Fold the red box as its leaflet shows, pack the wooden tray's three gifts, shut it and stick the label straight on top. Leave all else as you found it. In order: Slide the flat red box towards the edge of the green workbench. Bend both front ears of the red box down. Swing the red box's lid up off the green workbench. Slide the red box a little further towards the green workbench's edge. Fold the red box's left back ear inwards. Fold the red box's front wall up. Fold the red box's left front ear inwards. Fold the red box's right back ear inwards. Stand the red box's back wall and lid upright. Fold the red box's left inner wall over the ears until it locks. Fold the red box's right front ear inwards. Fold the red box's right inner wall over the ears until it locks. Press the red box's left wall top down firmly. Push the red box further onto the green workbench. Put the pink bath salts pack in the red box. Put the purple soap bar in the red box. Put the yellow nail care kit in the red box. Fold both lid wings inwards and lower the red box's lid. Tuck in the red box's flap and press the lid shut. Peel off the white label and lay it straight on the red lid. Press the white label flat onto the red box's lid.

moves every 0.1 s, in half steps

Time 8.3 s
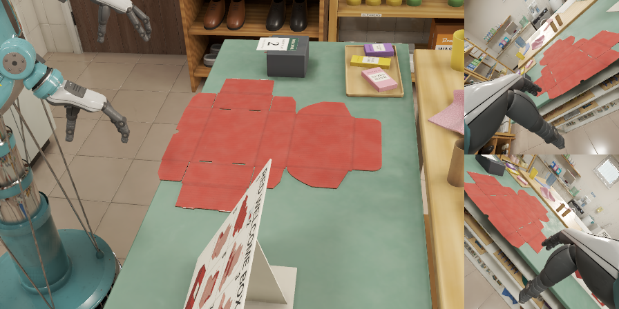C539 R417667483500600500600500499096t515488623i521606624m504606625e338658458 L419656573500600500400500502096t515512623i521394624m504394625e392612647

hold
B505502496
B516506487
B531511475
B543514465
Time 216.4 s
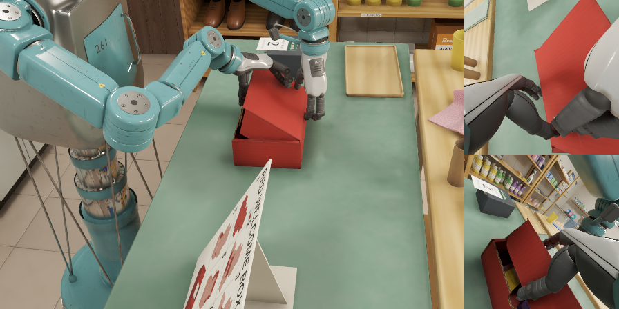C539 R506680536519598509590479539096t520489621i522605625m504607625e445640455 L530687534482588544474452584072t515497625i521411626m504410625e485626584

Rt497503501i500499500 Li501502500
R500504500498500501500t496503501
Rt501503501
Rt500503501 Li500502500
Ri500501499
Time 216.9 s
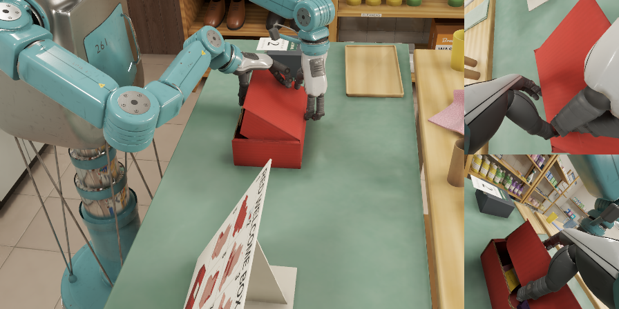C539 R506680536519598508590479539096t520489621i522604625m504607625e445640455 L530687534482588544474452584072t515497625i521410625m504410625e485626584

Rt498504501 Li500501500
Ri500502499
hold
Ri500502499
Rt495504501
Rt500503501i500502498
R503506500498498504500t500503501i500503498
R509514506494494512500 Li501501501
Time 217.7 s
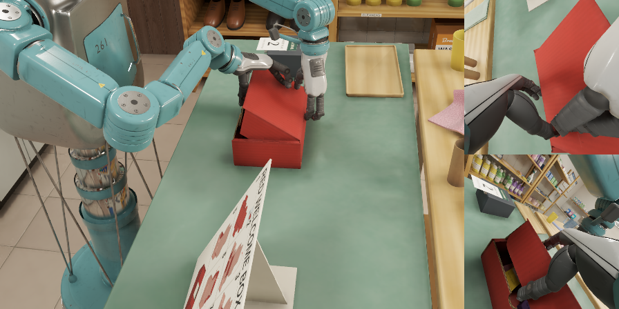C539 R506680536518598508590480540096t520489621i521605624m504607625e445640455 L529687534482588544475452584073t515497625i521410625m504410625e485626585

R508518511490494520500t499504501i500504498 L500500503
R497516510488496524500i501503498 L504504509500496500500
R485516506486498528500t496504502 L507506512498494501500i502501500
R481520504484498532500t499504501i503499500 L506506508494498499500
R478512507486498528500t498504501i503498500m500496501 L501504502493502498500
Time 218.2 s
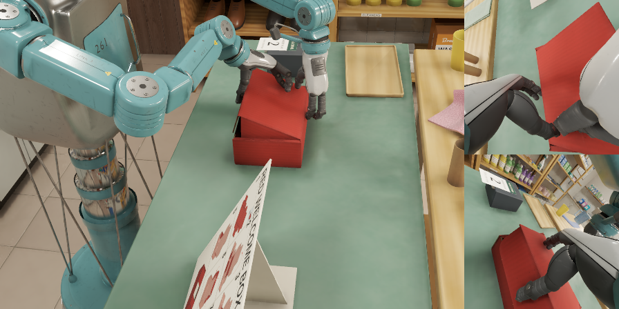C539 R504682537501600500591499541096t521488621i520610622m504610624e450635461 L530687536482589543472454584073t515497625i522410626m504410625e486626587

R463492508496496511500i503498500m501495501e506484501
R455478507502498499500t499502501m501494501e497488482 L499498498i499499500
R465494504500498503500t499498501i500502499m500498500
R481516504494500515500t498496501i499502499m500501500
R495522504492500519500t499496500
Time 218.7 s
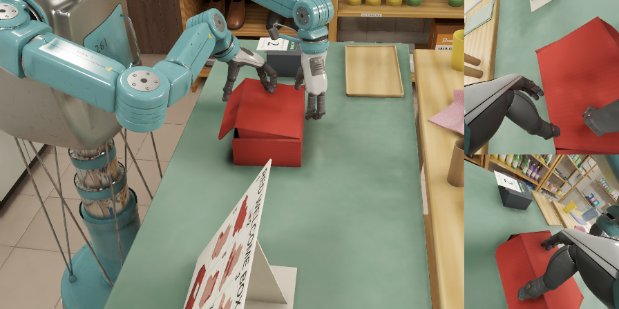C539 R496682539493600497590508542096t518489623i522604625m504605625e451633462 L530687536483589541472455585073t515497625i521409626m504410625e486627589

R501518502492500516500
R503512500t498500500i500503499
hold
Rm500502501 L500502500501500502500
Rt499500500
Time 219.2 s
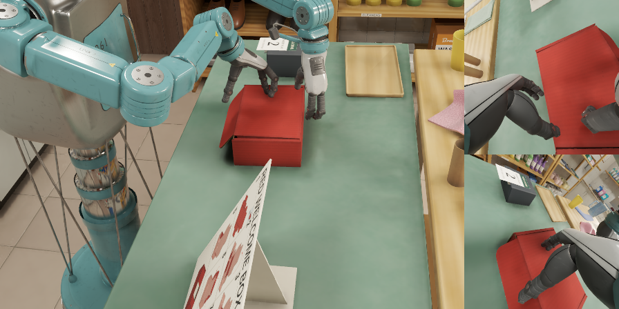C539 R496683539488599494590514542096t516488623i521604625m504605625e452633464 L530687536482589542473455585073t515497625i521409626m504410625e486627589

hold
Rm500503500 L503500500
R499508498 L499504506486500495500
R499506498498500507500m500504500 L492510513467500490500e512526609
R500504500 L490512517467500490500
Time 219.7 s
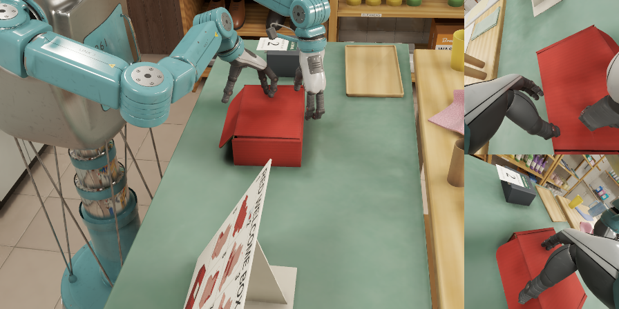C539 R496683539487599494590515542096t515488623i521604625m504606625e452632464 L530688536486594532471465589073t515497625i521409626m504409625e487629599

R498506501500500503500 L493506510481500494500
R492508499506498491500 L497502500494500499500
R482510499512496476500m501504500
R474508502516496465500
R470506503521494459500m500499500 Lt501499499
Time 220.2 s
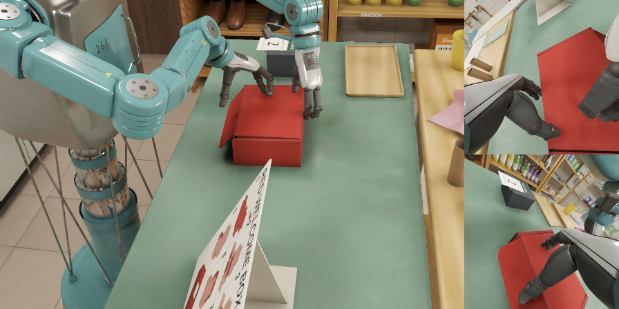C539 R493684539502600500590498544096t515488623i521604625m504609626e448637458 L529689537488596525471473592074t514498625i521409626m504409625e487631605

R468506501521494459500m500498500
R473510498519496463500m500498500
R478512497517498467500
R479514496517500467500m500499500 Lt502499500
R481520494517500467500e437552480 Lt502499501
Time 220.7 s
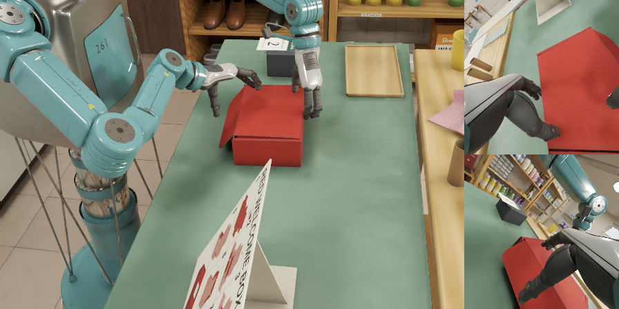C539 R488686540535592518581461543096t515488623i521604625m504607625e433651449 L529689537488596525471473592073t515498624i521409626m504409625e487631605

R485524494517500467500e432552483
R491528492519500466500e427556490
R499534488519502466500 Lt501498500
R507526490514500475500 L500500500503498500500
R520504493 L500498500510498503500
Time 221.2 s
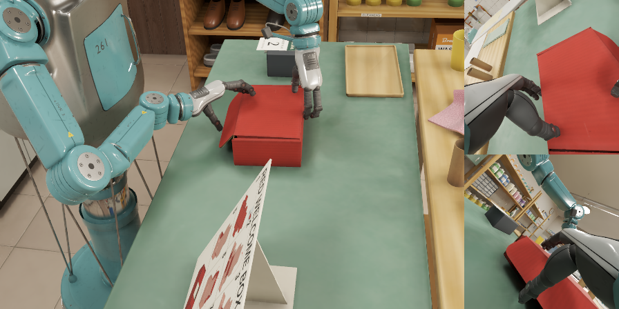C539 R487693538559575531566434534096t515488623i521604625m504607625e416664447 L529689537488596525470472591073t515497624i521409626m504409625e487631605

R525482496500500497500 L502496499516498505500
R520470497 L504496499518496507500
R514468499498500501500 L503496500516496505500t499501500
R516472501496500505500 L501496502512498503500
R520474503494500509500 L500496500510498503500
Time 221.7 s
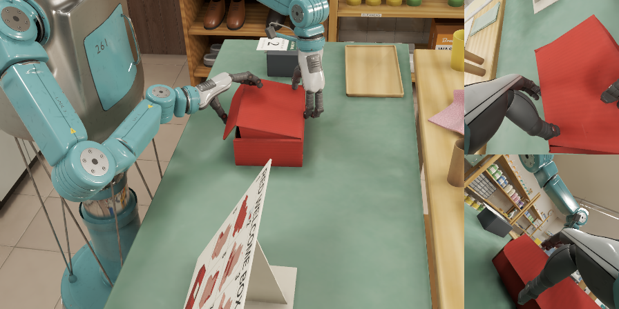C539 R492686537558575530567434535096t516487623i521604625m504607625e421661446 L529688538482591538470458586073t515497624i521409626m504409625e487628596

R523476500492500513500t499502501 L500498500508498504500i500501499
R523476500494500515500 L500498500507498502500
R523476500494500515500e546454501 L500496500506498501500
R518482501493500510500t499503501 L501496502504500502500i501502500
hold
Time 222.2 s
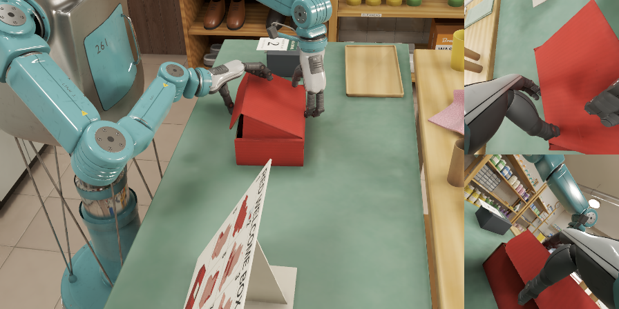C539 R497681538549583525574445539096t516486623i521604625m504607625e431651446 L529687538480588543469453583073t515497624i520408625m504409625e487626591

Rt499503501
Rt498503501 L497500500500500500500
Rt498503501 Li501503501
hold
Rt498503501 L499500498
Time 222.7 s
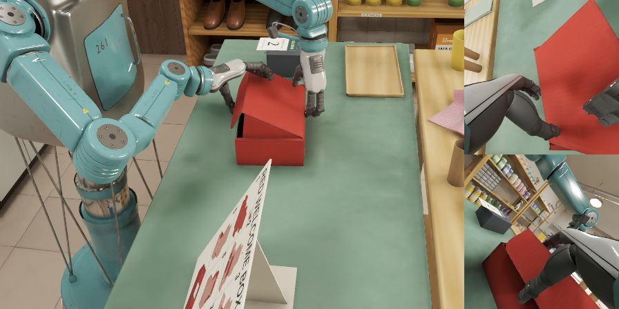C539 R497681537549584525574445539096t516487623i521604625m504607625e432650446 L529687538480588543469453583073t515497624i521408625m504409625e487626591

hold
R503500500t499502501i500497501m500496500
R506498501500498503500t500501501i500491501m500491500 Li502503500
R509496498498496504500t500501500i500490500m500488500
R512496499496496505500t499507502i500501500m500501500
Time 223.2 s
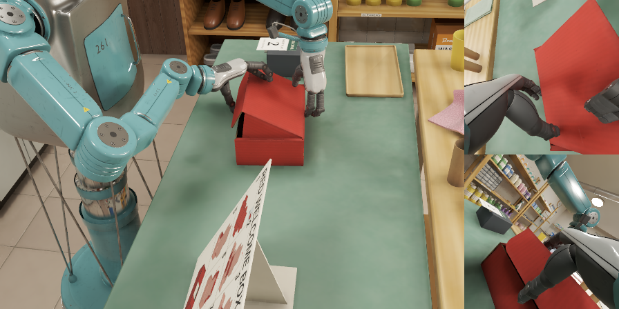C539 R498680538547585525575447540095t517487623i521596627m504598625e433649446 L529687538480588543469453582072t515497624i521410625m504409625e487626591

R513498498496498508500t499522505i500496501m500500501
R513498498494500509500t499538505i499484503m500495501 Li501502501
R510498497t500541502i499475503m500489501
R508500494500500500500t499531500i499475502m500492500
R505498494504500495500t498516498i500481499m500494499
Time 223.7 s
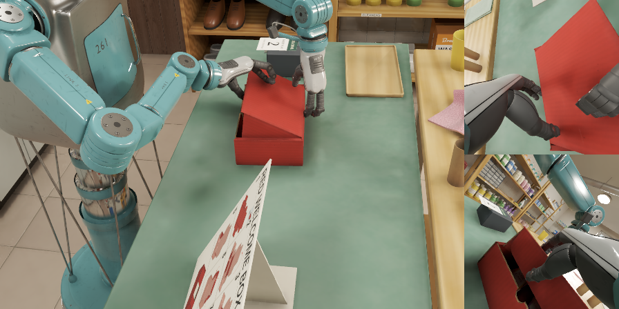C539 R501679537543587523576451542052t517521628i521585629m504590627e435645446 L529687538480588543469453583073t515497624i522410626m504409625e487626591

R505500494500500500500t498506498i500486498 Li500502500
R506502498494500509500t499506497i500488497m500497499
R508504501490500517500t501525489i500475491m500478496
R510508503487500522500t500528490i499472492m500472496 Li500500499
R508508501487500522500t499517495i499481496m500481498
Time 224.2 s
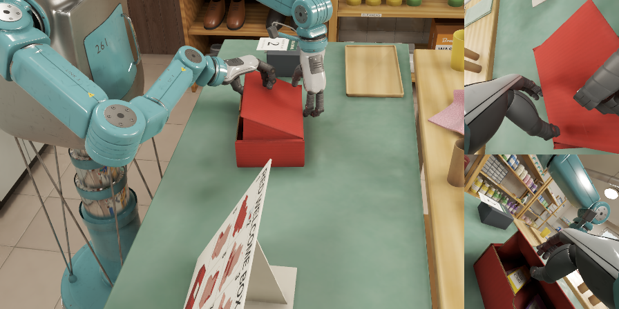C539 R502679536537591520580458543024t516532623i521572625m504569623e439640448 L529687538480588543469453583072t515497624i522411626m504409625e487626591

R503514500488500521500t500508499i500486498m500495501 Li500498500
R500522503488500521500t500505500i500489499m500497501e525468516
R500524503487500522500t499505499i500490499 Li500499500
R500524503488500521500t497505499i500491499m500498501
R500524503490498517500t496507499i501491499
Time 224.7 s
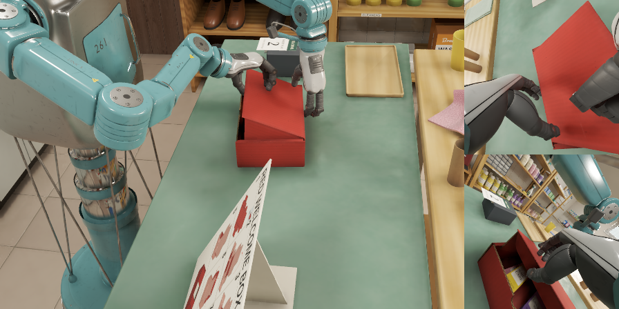C539 R502678536528595514584469545034t520521625i520573626m503569625e444634450 L529687538480588543469453583073t515497624i521409625m504409625e487626591

Rt496508499i501492499
R501520502494498512500t496509498
Ri501493499m501498500
Rt495510498
Rt495510499m501499501
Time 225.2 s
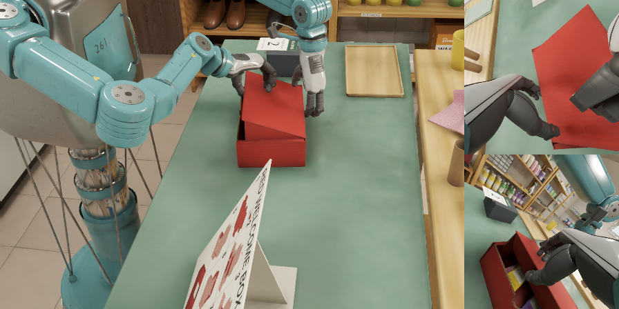C539 R502679536526596513585471545038t520517625i520572626m504568624e444634450 L529687538480588543469453583073t515497624i520409625m504409625e487626591

R500514503
R500510503
hold
hold
R500512503
R500514503 Li502500501
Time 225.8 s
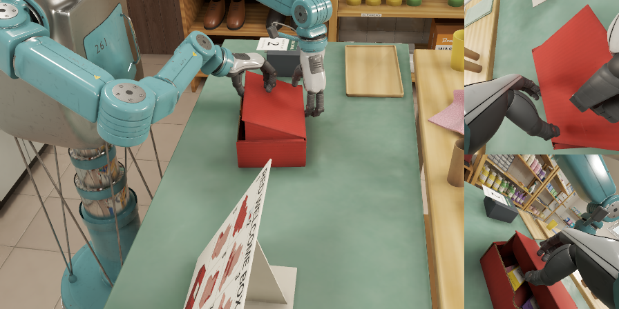C539 R502679536525596513585472545039t520516625i521573626m504569625e445633451 L529687538480588543469453583073t515497624i521409625m504409625e487626591

R498514504
R495516504496498511500t495511499
R492518503
R492518503494496512500
Ri500494499
Li501499499
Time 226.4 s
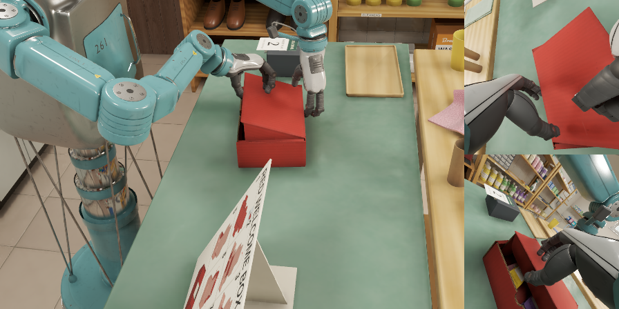C539 R501680536523597511586475545042t520515626i520574626m504570625e445633451 L529687538480588543469453583073t515497624i521410626m504409625e487626591

hold
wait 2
R498512504t495511498m501498500
R498510504t495504499i501501500m501506501
Rt495491500i501514501m501516502
Rt495484499i501521500m500522501
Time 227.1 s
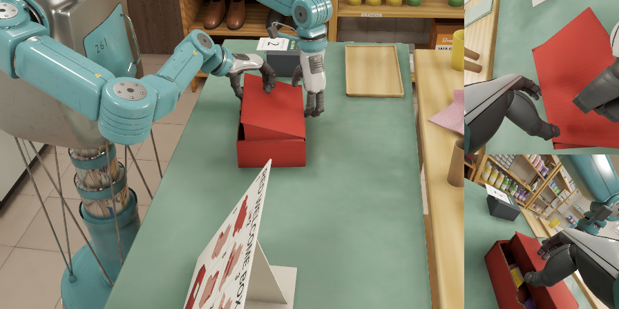C539 R501680537521597511586476546050t519512625i520578626m504577626e445632451 L529687538480588543469453583073t515497624i521409625m504409625e487626591

R501508502498498507500t495484499i501519499 Li501500500
R501504502t496488498i500511498m500511498
R500502503498498504500t497493499i500503499m500506499
R500502503498498504500
R501502502498500504500t500501500i500499500m500501500
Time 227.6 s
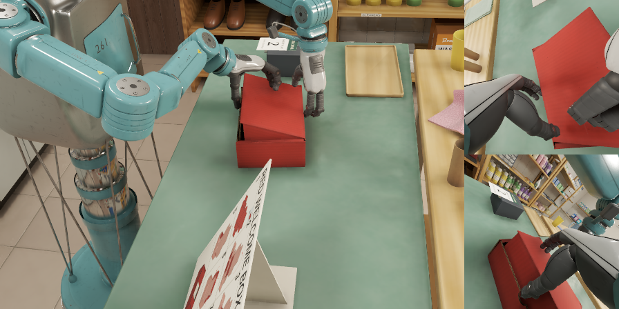C539 R501682537517598509586481547088t514493624i521597625m504596625e446631452 L529687538480588543469453583073t515497624i522409625m504409625e487626591

R498502501498500504500t501504500
R498500501 Li500500501
Li499500501
Rt500501501
hold
Rt500502501
Li500501499
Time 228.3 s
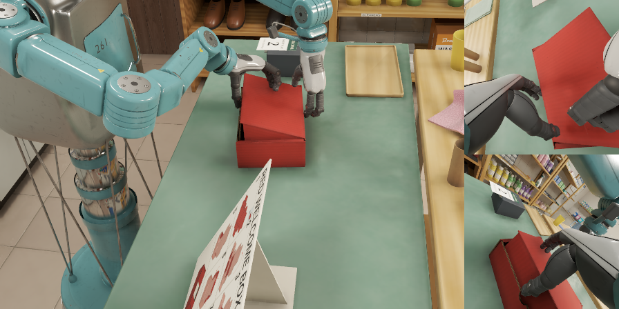C539 R501682537515598508586483547084t515497625i521596625m504596625e447631453 L529687538480588543469453583073t515497624i521409626m504409625e487626591

hold
R498502501498500504500
R494504502493500510500
R493504500491500514500
R494504502490500517500
R497504502490500517500t500500499
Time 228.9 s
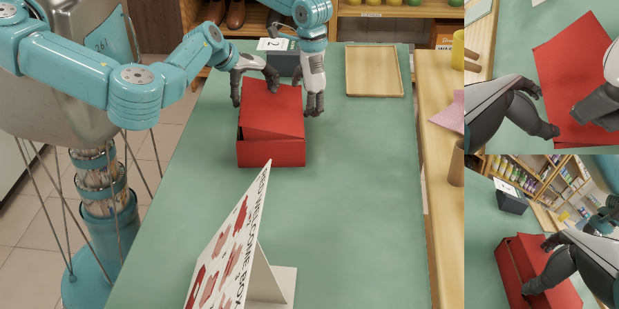C539 R499682537506600503588493548084t515498625i521597625m504597625e449628456 L529687538480588543469453583072t515497624i521410625m504409625e487626591

R497504502490500517500i500498501
R497506502490500520500t500499500i500497501
R498508501490500520500m500498500
R498512501492500516500
R498514501m501497501
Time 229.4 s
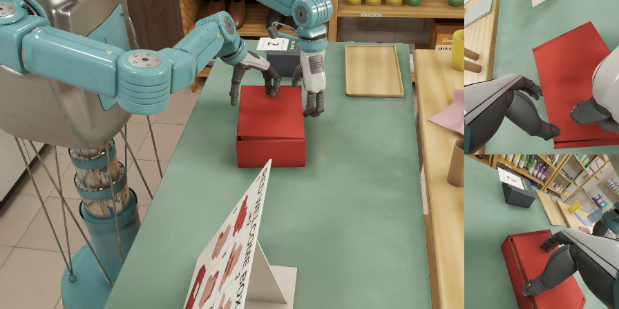C539 R498683538491599495587510547085t515497625i521596626m504598625e453624461 L529687538480588543469453583072t515497624i521410625m504409625e487626591

R497514500498500501500m501496501
hold
R499506498i500501500
hold
hold
R499498498t500504500i500496500m500494500 L502480499t500494500i500507500m500506500
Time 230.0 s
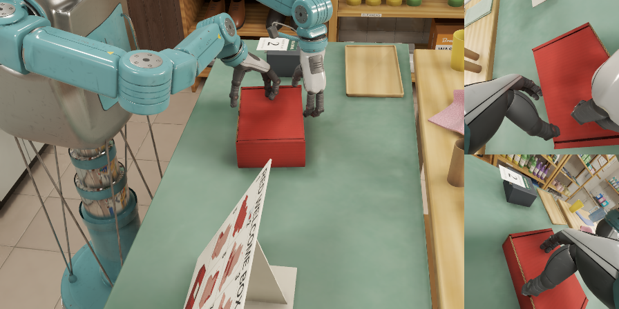C539 R498685538491599495587511548083t515497625i521596626m504596625e453625462 L529687538480588543469453583072t515497624i521410625m504409625e487626591

R500488500t500510500i500490500m500489500 L503458498t500488500i500513500m500511500
R500464503t500510500i500490500m500488500e506474501 L500442500t500487500i500513500m500512500
R498450507500502500500t500510500i500491500m500488500e506466501 L496444505499498498500t500490500i500505500m500506500
R502464499500498500500t500510500i500490500m500488500 L488472521492492489500t500497500i500504500m500505500
R506486488500492500500t500509500i500490500m500488500 L481502534484486479500t500498500i500502500
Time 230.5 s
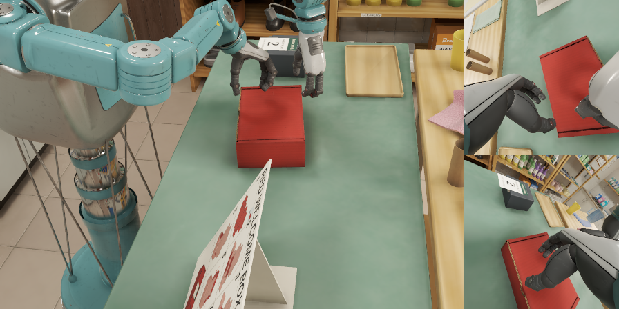C539 R498677538491599494587511548053t515511625i521581626m504578625e453620461 L528675539482590540466456583046t515483624i521423625m504422625e489622598

R511500482500488497500t500509500i500489500m500495500 L475522544480482477500t500494499i500505499m500503499
R516498475501480494500t500509500i500493500m500496500 L473520550475480474500t500499500i500501500m500501500
R521494464500468493500t500503499i500495499m500497499 L467518563469476466500t500493500i500504500m500503500
R523490460500462493500t501515497i500488497m500492498 L465512569464472462500t500502501i500498501m500500501
R523488460500462490500t500501500i500498500m499500500 L466510571461472462500t500502500
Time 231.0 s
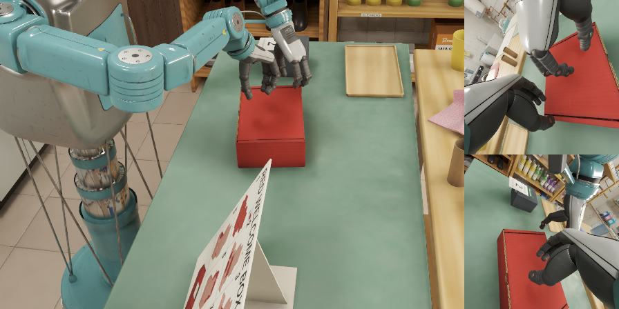C539 R503676530497600493575507566029t515524624i521567625m504568624e450619455 L522680553504599515440490580037t515478624i521427625m504426625e482630634

R521488459500462490500t501509498i500495499m500498500 L467506570462472463500m500499500
R520488457499462488500t499496501i500505501m500503501 L466504568461472465500
R519490458499462488500 L463504573461474465500
R519490458499464488500i500505501 L462506582462474463500
R518490461500466487500 L459508589466472465500
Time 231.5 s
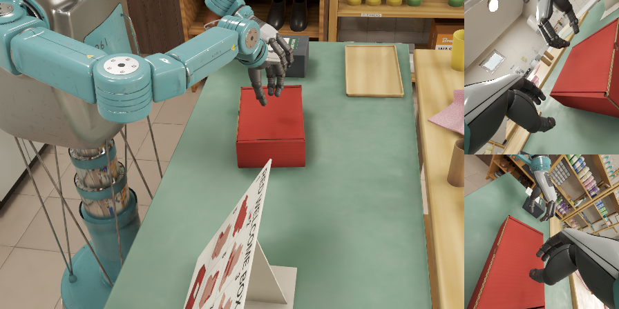C539 R508672519509599494549501587030t515525624i521569625m504570625e446619448 L514681572537592485428538558042t515481624i521425626m504425625e458636663

R517490462502466489500t500499500 L456510594469472469500e409482566
R515490461500468490500 L452512599471472469500e424468552
R515490461500466487500 L449516609475468466500
R516492458499464486500 L446516618479466466500
R514492459499466486500 L443518623483466465500
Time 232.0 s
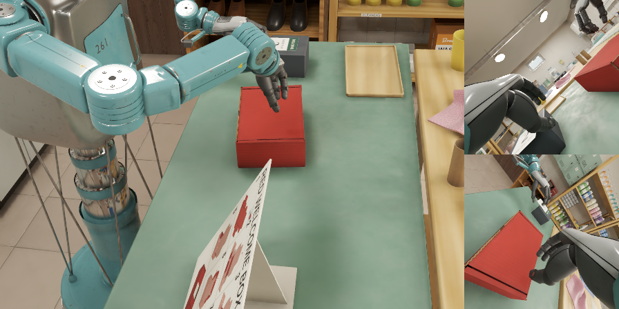C539 R513670509522598499519496598031t515524624i521570626m504570625e443623444 L502683599566572479433570525042t515481624i521425626m504425625e439628676

R510492467500470487500 L446518614487468467500
R507496480501482492500 L460514583492476476500
R504498489500492497500 L477510550496486488500
R504500495499496498500 L491506524499492496500
R502500499
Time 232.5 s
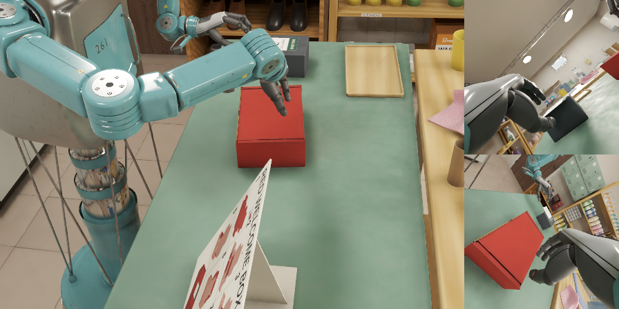C539 R515668504528596504504495600031t515524624i521570626m504570625e442624444 L493685618581558486443582509042t515481624i521425626m504425625e435627678

hold
hold
hold
hold
L516504498t500496500i500504500m500503500
L534508495t500495500i500506500m500505500
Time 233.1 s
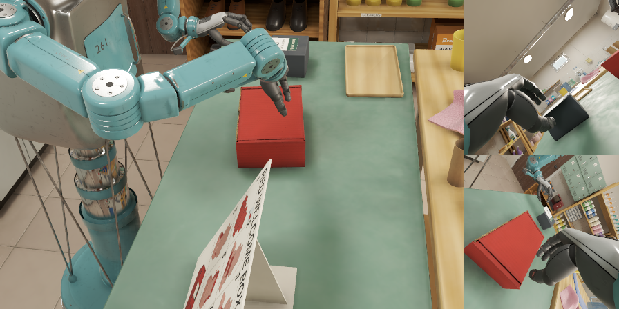C539 R515668504528596504504495600031t515524624i521570626m504570625e442624444 L494686618581558487443582509040t515481624i521426626m504426625e435628678

L547510492t500495500i500506500m500505500
L551510491502502499500t500496500i500506500m500505500
L547510489t500497500i500506500m500505500
L540508493t500497500i500506500m500505500
L522504496t500496500i500506500m500505500
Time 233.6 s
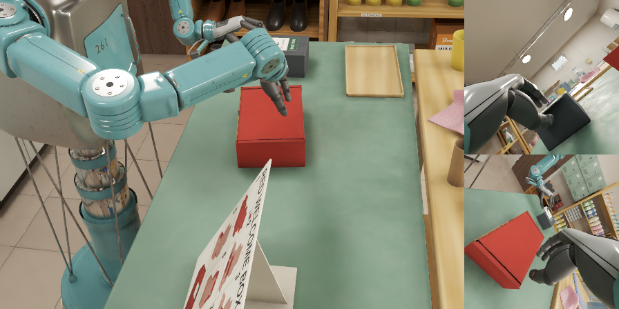C539 R515668504528596503504495600031t515524624i521570626m504570625e442624444 L506688615581557487444582510025t515474624i521436626m504434625e437633676

Lt500496500i500506500m500505500
L500500500t500496500i500506500m500505500
L500500500t500496500i500506500m500505500
Lt500496500i500507500m500505500
Lt500496500i500507500m500505500
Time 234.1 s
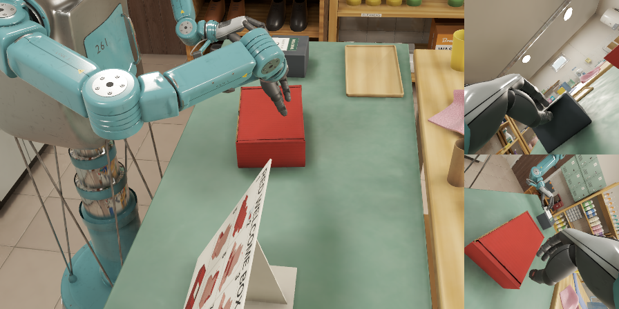C539 R515668504528596503504495600031t515524624i521570626m504570625e442624444 L507688615581557487444582510010t516468624i521444626m504442626e438633676

Lt500496500i500502499m500505500
Lt499496500m500506500
R500500500
Lt500493498i500508498m500502498
Lt501486495i499513496m500505496
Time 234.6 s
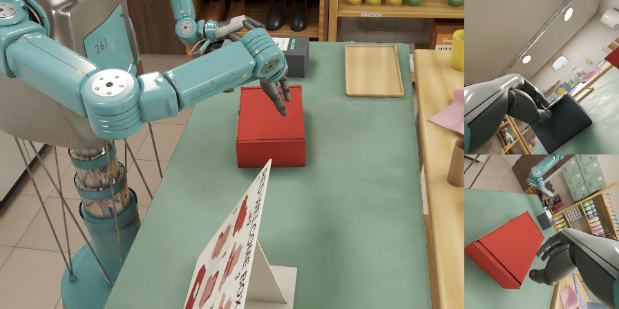C539 R515668504528596504504495600031t515524624i521570626m504570625e442624444 L507688615581557487444582510004t515465625i521447626m504446626e438633676

Lt502482492i499516494m501507495
Lt502484494
L500498500t501487495
L499480498m500505498
L500458497i495515493
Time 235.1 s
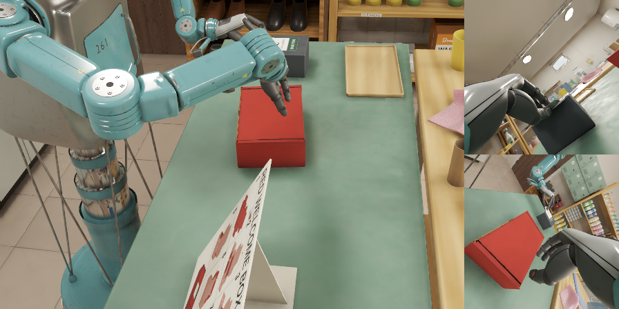C539 R515668504528596503504495600031t515524624i521570626m504570625e442624444 L508686615581557487444582510000t516461623i525450625m505449623e438631676

L499440496t501486495i495514494
L506430481
L523424458499498498500t503488496i495508496m500503499
L533436430t505492497i495505497
L534462406500498500500i497504498e536570468
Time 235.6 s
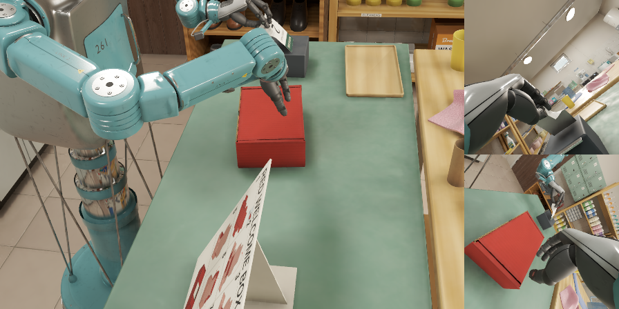C539 R515668504528596503504495600031t515524624i521570626m504570625e442624444 L511669607581557487444582509000t511459622i522454624m505448625e439627677

L532484393500496500500t508493498
L530494384500496500500t509490497i499507497m500504498
L522498380500496500500t509488496i499508496m500505498
L511498379500496500500t509487495i498510495e550598394
L501500379500496500500e546584385
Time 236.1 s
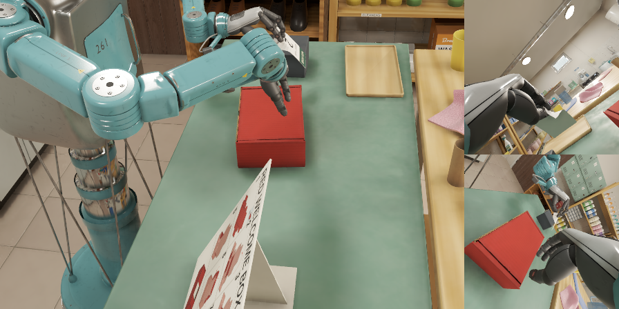C539 R515668504528596503504495600031t515524624i521570626m504570625e442624444 L518667577581557491443582506000t511459622i520454624m504448625e452655656

Re500492500 L493500378500496500500t510488496i499509496e536572378
L486500378500496500500t512489497i502506498e525562374
L478500378500496500500t513487496i502507497e516550372
L471502382t512485495i501510496m500505498e506540372
L462502383499496498500e499532376
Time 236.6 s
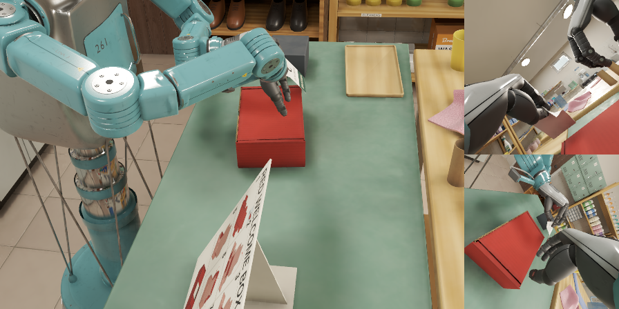C539 R515668504528596503504495600031t515524624i521570626m504570625e442623444 L514667545582557494443582504000t512459623i520453624m504449625e459670622

L461502399t511485494i499512494m500506497
L468500424500498500500t510484494i498512494m501507497
L479500456
L490502483t511486495i499510495m500505498
Lt510489496i498508496m500504498
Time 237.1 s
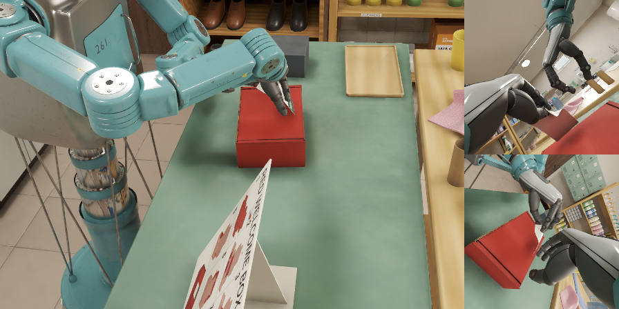C539 R515668504528596503504495600031t515524624i521570626m504570625e442623444 L507667528582557496443582503000t514459623i523455624m505449625e456674603

Li497509496
hold
L502498499500502500500t508490497i496511495
L502496496503506500500
L501492492504510499500
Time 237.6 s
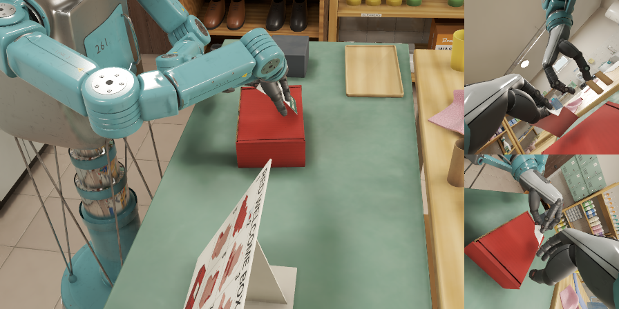C539 R515668504528596503504495600031t515524624i521570626m504570625e442623444 L507667528582557495443582505000t515460623i525455624m505450625e457674604

L500494490504514499500t507488496i494510495m500504498
L500498490504514499500
L501500494
hold
hold
